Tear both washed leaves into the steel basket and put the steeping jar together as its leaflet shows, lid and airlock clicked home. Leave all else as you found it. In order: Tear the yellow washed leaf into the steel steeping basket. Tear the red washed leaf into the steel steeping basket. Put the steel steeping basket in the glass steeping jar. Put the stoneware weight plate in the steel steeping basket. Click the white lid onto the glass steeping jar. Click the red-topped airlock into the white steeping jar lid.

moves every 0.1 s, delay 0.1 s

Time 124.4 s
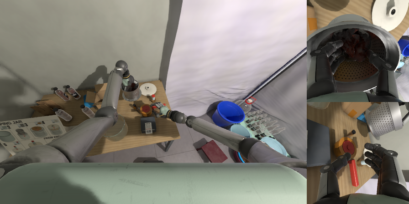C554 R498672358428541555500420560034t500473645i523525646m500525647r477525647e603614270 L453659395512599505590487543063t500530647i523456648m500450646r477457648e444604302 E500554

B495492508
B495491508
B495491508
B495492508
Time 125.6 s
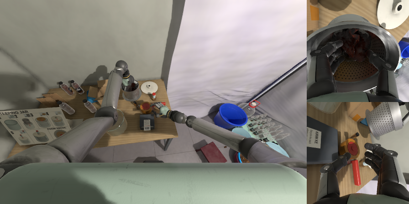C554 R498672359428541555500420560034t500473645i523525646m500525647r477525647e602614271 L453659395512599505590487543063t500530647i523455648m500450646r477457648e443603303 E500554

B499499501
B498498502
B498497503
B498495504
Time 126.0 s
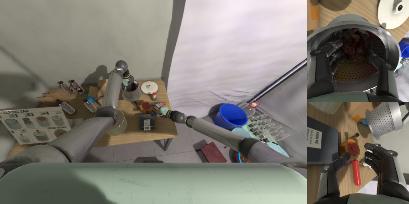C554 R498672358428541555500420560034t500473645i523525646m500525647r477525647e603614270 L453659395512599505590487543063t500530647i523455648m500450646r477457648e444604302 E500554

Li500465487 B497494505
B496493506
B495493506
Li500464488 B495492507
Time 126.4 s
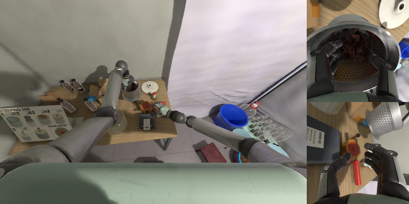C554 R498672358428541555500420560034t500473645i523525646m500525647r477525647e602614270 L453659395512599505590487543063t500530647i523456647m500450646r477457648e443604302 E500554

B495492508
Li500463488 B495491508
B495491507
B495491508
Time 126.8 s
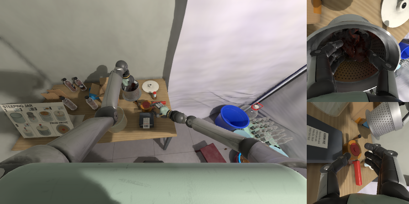C554 R498672358428541555500420560034t500473645i523525646m500525647r477525647e603614270 L453659395512599505590487543063t500530647i523455648m500450646r477457648e444604302 E500554

B495492508
B495492507
B495493506
B496494505
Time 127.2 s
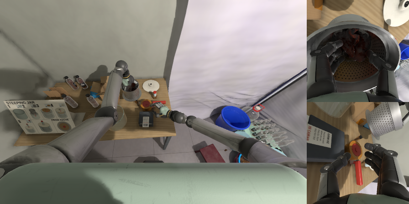C554 R498672358428541555500420560034t500473645i523525646m500525647r477525647e603614270 L453659395512599505590487543063t500530647i523455648m500450646r477457648e444604302 E500554

B497495505
B498496504
B498497503
hold
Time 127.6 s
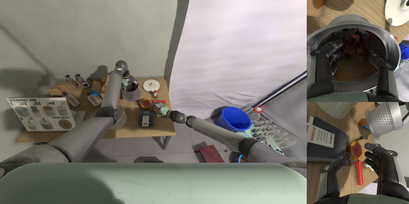C554 R498672359428541555500420560034t500473645i523525646m500525647r477525647e602614270 L453659395512599505590487543063t500530647i523455648m500450646r477457648e443603302 E500554

B499499500
B499499501
B499498502
B498496503
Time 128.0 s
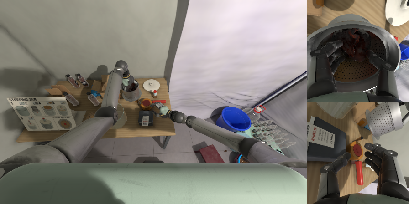C554 R498672358428541555500420560034t500473645i523525646m500525647r477525647e603614270 L453659395512599505590487543063t500530647i523455648m500450646r477457648e444604302 E500554

B497495504
B496494506
B496493506
B496492507
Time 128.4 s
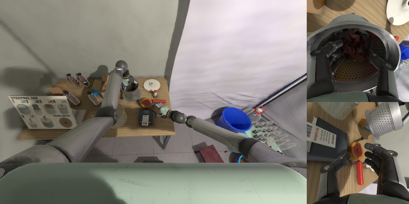C554 R498672358428541555500420560034t500473645i523525646m500525647r477525647e603614270 L453659395512599505590487543063t500530647i523455648m500450646r477457648e444604302 E500554

B495492507
B495492507
B495491508
B495491508
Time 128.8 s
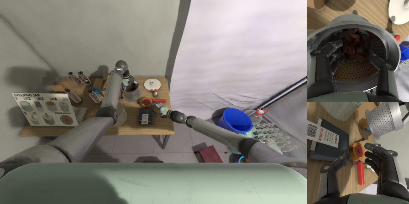C554 R498672358428541555500420560034t500473645i523525646m500525647r477525647e603614270 L453659395512599505590487543063t500530647i523455648m500450646r477457648e444604302 E500554

Li500463487 B494491508
B495492507
B496492507
B496493506
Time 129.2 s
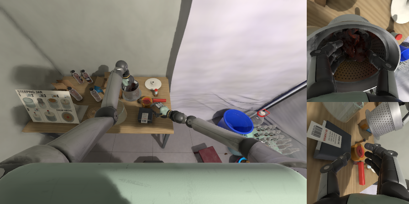C554 R498672359428541555500420560034t500473645i523525646m500525647r477525647e602614271 L453658395512599505590487543063t500530647i523456648m500450646r477457648e443604303 E500554

B496494505
B497495504
B498496504
hold
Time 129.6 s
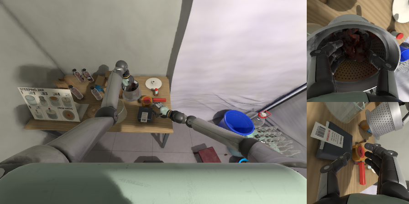C554 R498672359428541555500420560034t500473645i523525646m500525647r477525647e602614271 L453659395512599505590487543063t500530647i523456648m500450646r477457648e443604302 E500554

B499499501
B499499501
B498497503
Li500462487 B498497503
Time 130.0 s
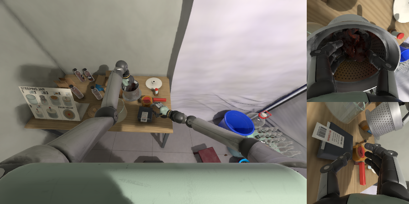C554 R498672358428541555500420560034t500473645i523525646m500525647r477525647e603614270 L453659395512599505590487543063t500530647i523456648m500450646r477457648e444603302 E500554

hold
hold
hold
hold
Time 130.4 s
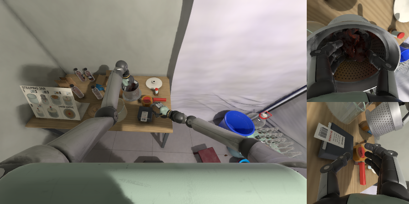C554 R498672359428541555500420560034t500473645i523525646m500525647r477525647e602614271 L453659395512599505590487543063t500530647i523455648m500450646r477457648e443603303 E500554

hold
hold
hold
hold
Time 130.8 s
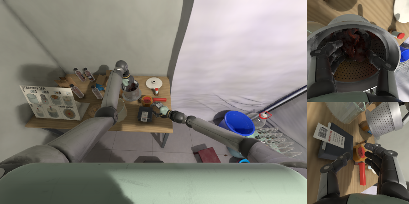C554 R498672358428541555500420560034t500473645i523525646m500525647r477525647e603614270 L453659395512599505590487543063t500530647i523455648m500450646r477457648e444604302 E500554

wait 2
Lr500463487
L499499498
hold
Lr500462488
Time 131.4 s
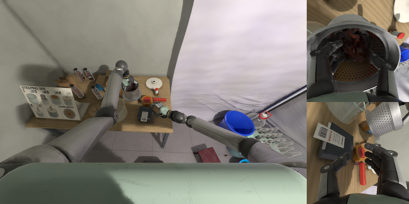C554 R498672358428541555500420560034t500473645i523525646m500525647r477525647e603614270 L453659395512599505590487543063t500530647i523455648m500450646r477458648e443604302 E500554

hold
hold
hold
hold
hold
hold
hold
hold
Lr500462487
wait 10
Lr500461487
hold
hold
hold
L496494494498500500500
L491489489496501501500
L483485481494502501500
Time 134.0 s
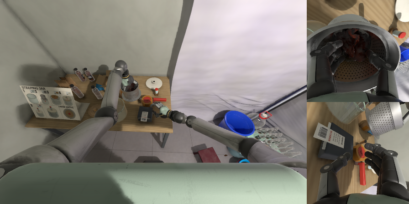C554 R498672358428541555500420560034t500473645i523525646m500525647r477525647e602614270 L451657393511599502590489543063t500530647i523455648m500450646r477457648e443604302 E500554

L477485475493503502500
L472487472493503502500
L469490472493503501500
L467494472495503501500
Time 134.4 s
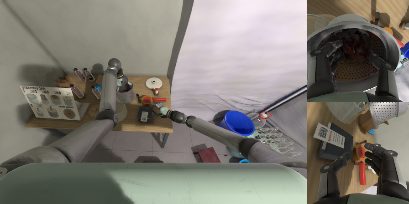C554 R498672358428541555500420560034t500473645i523525646m500525647r477525647e603614270 L438652381509599491592495539063t500530647i523455648m500450646r477456648e443608299 E500554

L466498472498503500500
L466503472501503500500
L466506473504502499500e492519479
L467509475506502499500
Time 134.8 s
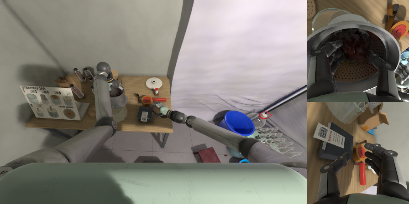C554 R498672359428541555500420560034t500473645i523525646m500525647r477525647e603614270 L423654369510599495593492535063t500530647i523455648m500450646r477456648e441616290 E500554

L469510478508502499500
L477510483507501499500
L484507488505500499500
L493503494503500500500
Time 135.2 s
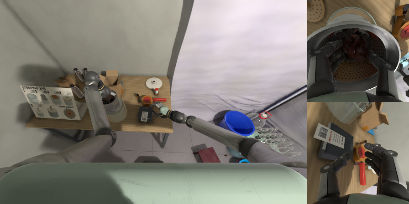C554 R498672359428541555500420560034t500473645i523525646m500525647r477525647e603614271 L415658364512599503594488533063t500530647i523455648m500450646r477456648e441622282 E500554

hold
hold
hold
hold
hold
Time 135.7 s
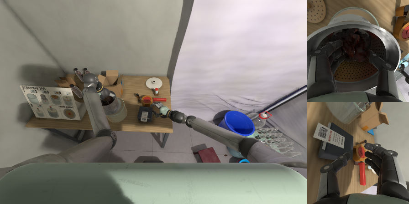C554 R498672359428541555500420560034t500473645i523525646m500525647r477525647e603614271 L414658363512599504594488533063t500530647i523455648m500450646r477456648e441622282 E500554

Lr500462487
hold
L500498499
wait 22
L502501502i500463487
L504504505
L505504506r500463487
L505504506
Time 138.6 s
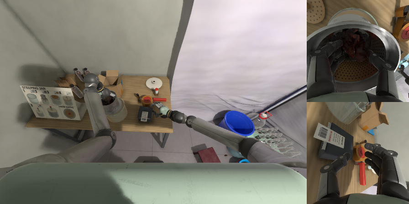C554 R498672359428541555500420560034t500473645i523525646m500525647r477525647e603614271 L416660365512599504594488533063t500530647i523455648m500450646r477456648e440622282 E500554

hold
L501499500
Lr500462488
hold
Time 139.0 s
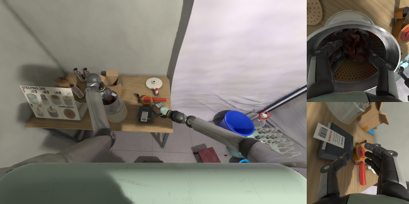C554 R498672359428541555500420560034t500473645i523525646m500525647r477525647e603614271 L416661366512599504594488533063t500530647i523455648m500450646r477456648e440622283 E500554

hold
L501502497r500462487
L501506495
L501509496
L500511498
